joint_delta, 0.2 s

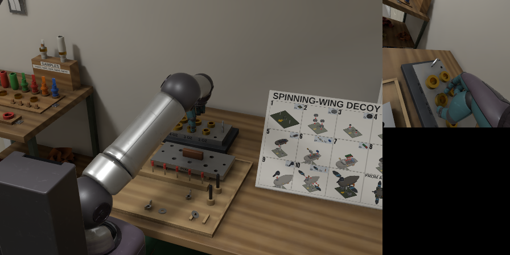R joints 21 64 36 57 -13 34 -35, 768 25 62, 3 -1 -100, 85 53 2, 22, tips 17 20 124, 16 70 126, 7 45 63, -10 43 56, -22 42 51. Torso joints 687. Base. Camera -688 -551 943, 81 32 -49, 36 -93 -1

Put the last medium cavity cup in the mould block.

R540428517620491456536506t499497500i500506500m500499506r500498506l501497504 B500500500
